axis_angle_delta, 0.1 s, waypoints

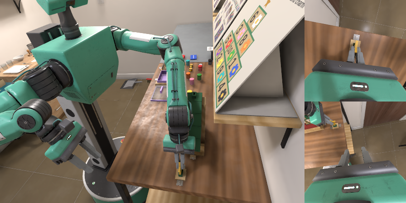R 413 -421 247, 50 9 -86, 18 -98 0, 40. L 614 -230 62, 6 -25 -97, -98 -18 -1, 6. Base. Camera 781 -629 697, -41 69 -59, 90 41 -14

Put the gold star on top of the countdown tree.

right position: 0.0 0.0 0.1; rotation: -0.52 -0.76 -0.38 0.9
left position: 0.0 0.1 2.0; rotation: -0.90 -0.43 -0.03 0.2; gripper: 0.0
base: 0.0 0.0 0.0
